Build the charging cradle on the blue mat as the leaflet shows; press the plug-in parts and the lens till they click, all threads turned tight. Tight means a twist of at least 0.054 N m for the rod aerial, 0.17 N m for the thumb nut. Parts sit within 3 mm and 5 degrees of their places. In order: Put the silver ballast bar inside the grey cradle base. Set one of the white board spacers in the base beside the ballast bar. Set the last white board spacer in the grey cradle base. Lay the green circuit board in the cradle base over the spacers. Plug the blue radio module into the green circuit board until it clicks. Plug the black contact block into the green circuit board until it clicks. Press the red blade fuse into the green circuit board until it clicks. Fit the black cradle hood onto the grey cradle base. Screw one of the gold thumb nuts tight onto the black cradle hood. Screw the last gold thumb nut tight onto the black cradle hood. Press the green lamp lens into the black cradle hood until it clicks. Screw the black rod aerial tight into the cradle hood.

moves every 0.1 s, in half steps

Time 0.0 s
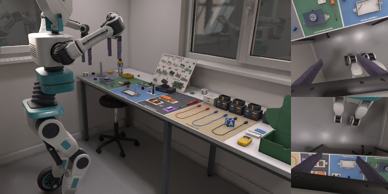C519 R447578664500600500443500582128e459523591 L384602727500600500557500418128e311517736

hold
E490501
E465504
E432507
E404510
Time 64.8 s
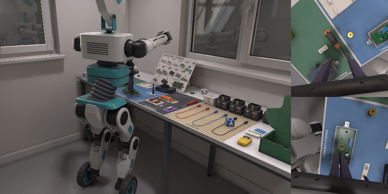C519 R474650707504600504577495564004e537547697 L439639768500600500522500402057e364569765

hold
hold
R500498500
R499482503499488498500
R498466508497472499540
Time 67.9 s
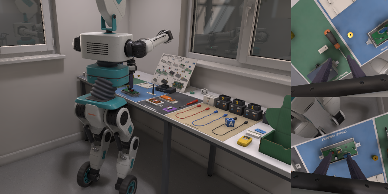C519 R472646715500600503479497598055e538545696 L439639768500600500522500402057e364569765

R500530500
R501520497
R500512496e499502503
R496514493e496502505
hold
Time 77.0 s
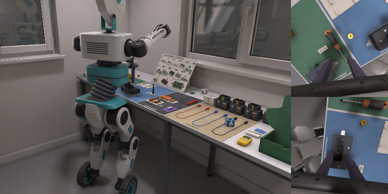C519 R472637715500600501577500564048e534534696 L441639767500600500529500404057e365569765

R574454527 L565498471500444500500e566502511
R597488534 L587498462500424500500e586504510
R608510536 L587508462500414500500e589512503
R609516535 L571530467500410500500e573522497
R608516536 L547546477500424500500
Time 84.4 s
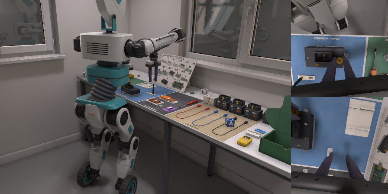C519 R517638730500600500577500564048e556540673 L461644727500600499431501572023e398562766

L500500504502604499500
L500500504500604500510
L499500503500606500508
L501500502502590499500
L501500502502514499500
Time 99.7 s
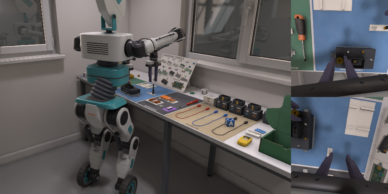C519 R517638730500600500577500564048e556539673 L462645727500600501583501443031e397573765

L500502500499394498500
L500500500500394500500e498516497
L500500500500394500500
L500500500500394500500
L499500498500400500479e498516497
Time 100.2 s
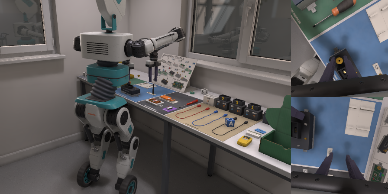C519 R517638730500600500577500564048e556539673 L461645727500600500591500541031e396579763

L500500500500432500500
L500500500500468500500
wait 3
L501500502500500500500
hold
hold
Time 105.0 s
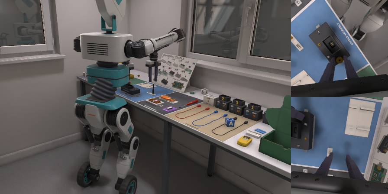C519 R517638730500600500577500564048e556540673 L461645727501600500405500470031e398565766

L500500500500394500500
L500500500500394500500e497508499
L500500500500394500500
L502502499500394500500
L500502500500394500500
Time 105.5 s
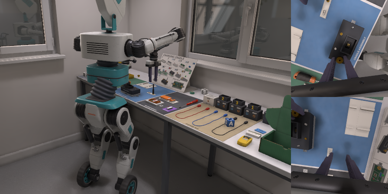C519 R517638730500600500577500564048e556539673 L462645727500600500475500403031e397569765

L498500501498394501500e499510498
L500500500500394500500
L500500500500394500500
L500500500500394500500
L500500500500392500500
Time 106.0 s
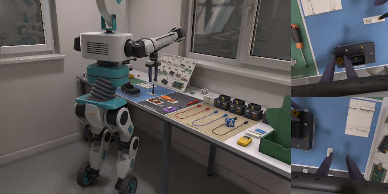C519 R517638730500600500577500564048e556539673 L462645727500600500570500428031e397573765

L500500500500392500500e499510498
L500500500500394500500
L500500500500394500500
L500500500500394500500
L500500500500394500500
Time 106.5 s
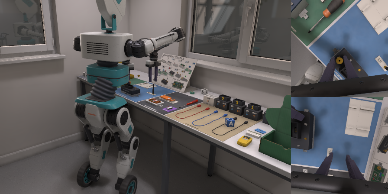C519 R517638730500600500577500564048e556539673 L462645727500600500598500522031e396578764

L500500500500400500480e496514498
L500500500500434500500
L500500500500470500500
hold
L501500502500498500500
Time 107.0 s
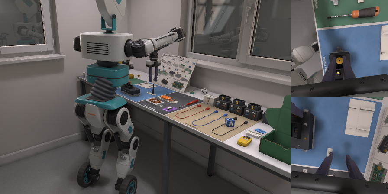C519 R517638730500600500577500564048e556539673 L461645727499600500573501568022e396580763

hold
hold
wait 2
L501500502502546499500
L501500502502592499500
L501500502500608500500
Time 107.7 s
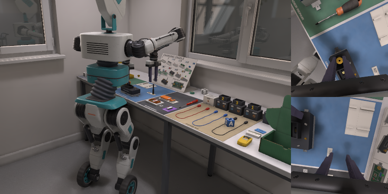C519 R517638730500600500577500564048e556539673 L461645727499600500595501530022e396579764

L501500502500608500500e501476506
L500500500499608498500
L500500500499608498500
L500500500500610500500
L500500500500610500500e502480503
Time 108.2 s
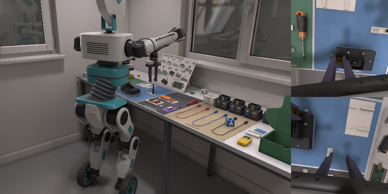C519 R517638730500600500577500564048e556539673 L462645727500600500574500432022e397574765

L500500500500608500500
L498500501500608500500
L498500501500608500500
L498500501500610500500e499484503
L499500503500610500500
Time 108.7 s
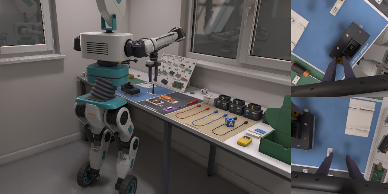C519 R517638730500600500577500564048e556539673 L462645727500600500479500402022e397569765

L499500503500608500500
L499500503500608500500e499482503
L499500503500608500500
L499500503500608500500
L499500503500606500500
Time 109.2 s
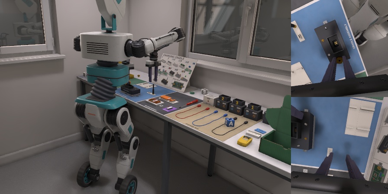C519 R517638730500600500577500564048e556539674 L461645727500600500406500466023e398566765

L500500500500496500500
hold
hold
hold
hold
R493502478 L502500499500546500500
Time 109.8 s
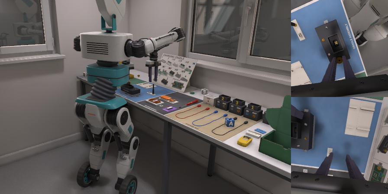C519 R517638730500600500577500564048e556539674 L461645727500600500411500455022e398566765

R488504458 L502500499500592500500e503486501
R487504456 L500500500500610500500
R489502464 L500500500500612500500
R493502478 L501500502500612500500
L501500502499604498508
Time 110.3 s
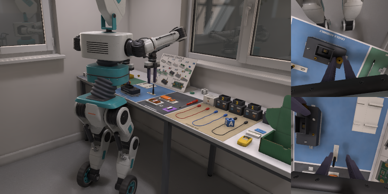C519 R515639721500600501577499564048e558538669 L461645727499600500412500547024e399563765

L500500500499566498500
L500500500500524500500
hold
L500496500
L500478500e501478502
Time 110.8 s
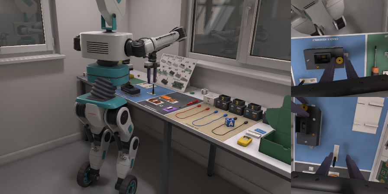C519 R515639721500600500577500564048e558538669 L462645727500600500429500571031e399563765

L497456502e495470503
L481436507e474464504
L464428518
L443444526
L433464533
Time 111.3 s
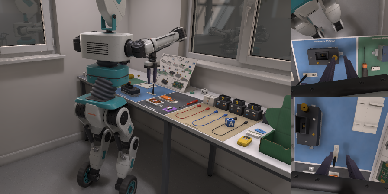C519 R515639721500600500577500564048e558539669 L454629731500600500429500571031e388553767

L443480526
L463488516
L482496509
L495500503
hold
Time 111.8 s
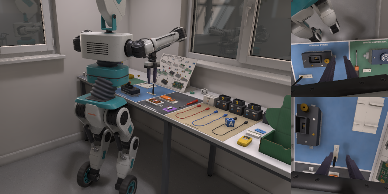C519 R515639721500600500577500564048e558538669 L445626735500600500429500571031e377552767

hold
B500500499
B500500495
B500500489
B499500484
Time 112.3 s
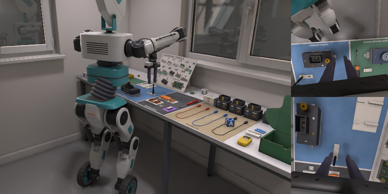C519 R516639719500600500578500562048e558538667 L446626735500600500430500572031e379552768

B499500479
B499500473
R502500499 B499500467
B498500463
L502500499 B498500458
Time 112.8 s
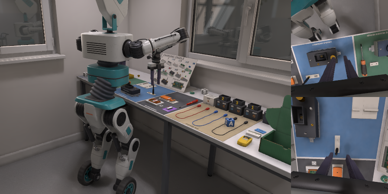C519 R522639709500600500585500553048e559538651 L455626732500600500439500579031e392552772

B498500453
B498500448
B498500444
B497500441
B497500437
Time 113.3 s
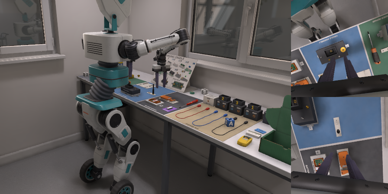C519 R532639688500600500594500535048e555538624 L470626724500600500456500590031e417552776

B497500433
R501500498 B497501430
B497501427
R498500499 L500498500 B497500424
B497500422
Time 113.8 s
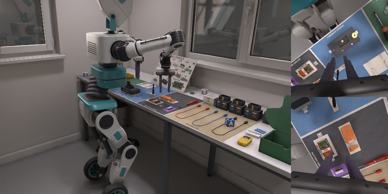C519 R536639657500600500600500508048e542539589 L488626709499600500483500598031e451552774

B497500420
L500500500 B497500419
B497500418
B496501417
B496501416
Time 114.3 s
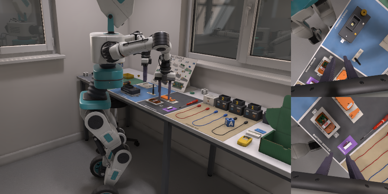C519 R532639622500600500597500476048e516539556 L502626687499600500514500599031e487552760

B497500416
B497500416
B497500417
B496500418
B496500420
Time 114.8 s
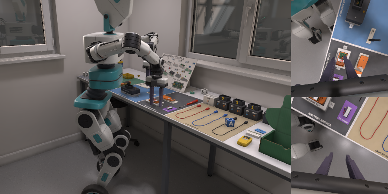C519 R516639590500600500584500446048e480539532 L508626661499600500545500589031e517552735

B497500421
B497501423
B497501426
B497500429
B497500431
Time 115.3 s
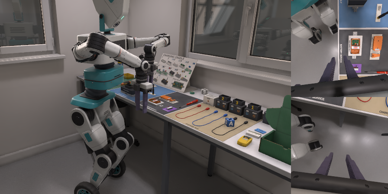C519 R493639567501600500565500424048e442539522 L506626636500600500569500572031e537552704

B497500434
B498500438
B498500442
B498500447
B498500451
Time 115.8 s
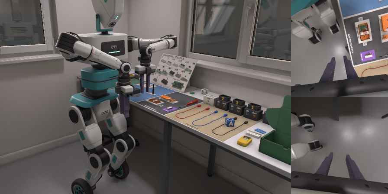C519 R471639553501600500546500411048e410539522 L500626618500600501584500554031e545552677

B498500455
B498500460
B498500465
R502500501 B499500471
L502500501 B499500476
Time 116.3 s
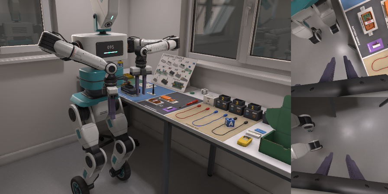C519 R455639548501600500532500405048e391539526 L493626607500600500591500541031e547552659

B499500481
B500500486
R503500500 B500500492
R503500499 B499500498
B492500508
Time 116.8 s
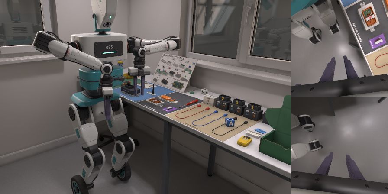C519 R451639546500600500527500404048e385539527 L491626604500600500593500537031e547552654

L499500502 B480500522
L499500504 B466499536
B455498547
R500498503 B447497556
L499498502 B442497562
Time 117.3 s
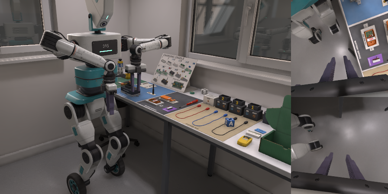C519 R452639566500600500541500409048e390539537 L484626629500600500587500550031e532552687

B439497565
R500500500 B440497565
B444496561
B451497553
B460498543
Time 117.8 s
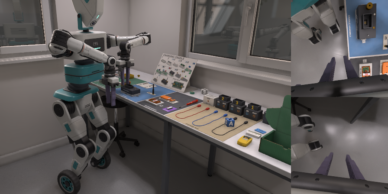C519 R448639598500600500562500421048e395539555 L463626667500600500572500569031e497552734

B471499531
B485500517
R500502496 L502502496
hold
hold
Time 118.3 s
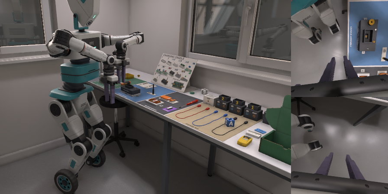C519 R446639605500600500566500425048e395539560 L457626675500600500568500573031e487552744

hold
hold
hold
L508502526500484500511
L515504558500464500500
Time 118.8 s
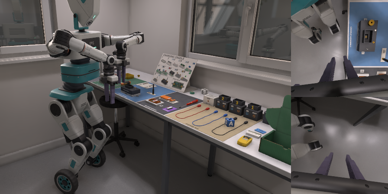C519 R446639605500600500566500425048e395539560 L458626677500600500564500577031e486552746

L523506588500446500500
L530508608500432500500
L530508616500426500500
L531508621502426499500
L532510620503426501500
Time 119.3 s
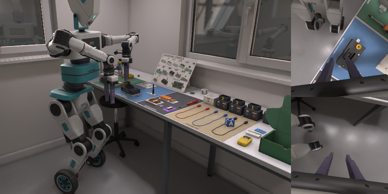C519 R445639605500600500566500425048e395539560 L466628706500600499507501600042e473556781

L532510620503424501500
L531508621503424501500
L530506619502426499500
L528508620502426499500
L527510623503426501500e388514546
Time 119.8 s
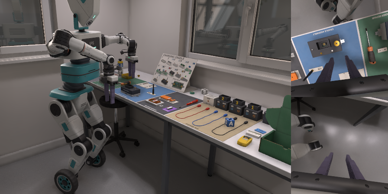C519 R445639605500600500566500425048e395539560 L474631739500600499439501579042e441560807

L527508623503424501500e397520534
L523508620502424499500e409514523
L519508621502426499500e420508514
L518508623503426501500e432510510
L517508622502426499500
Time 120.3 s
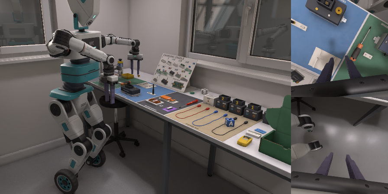C519 R445639605500600500566500425048e395539560 L480633774500600499402500518042e416564813

L514508621502426499500
L513508622503426501500
L511508623503424501500e481506499
L509508624502424499500e486512499
L508508622502426499500e497508499
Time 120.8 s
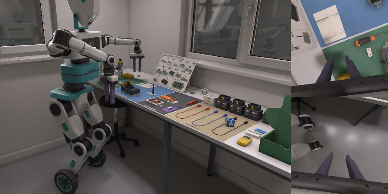C519 R446639605500600500566500425048e395539560 L482636808500600499415499447042e408565814

L508508622502426499500
L510508621502426499500
L508508622503426501500
L510512621503426501500
L511526611504422500500
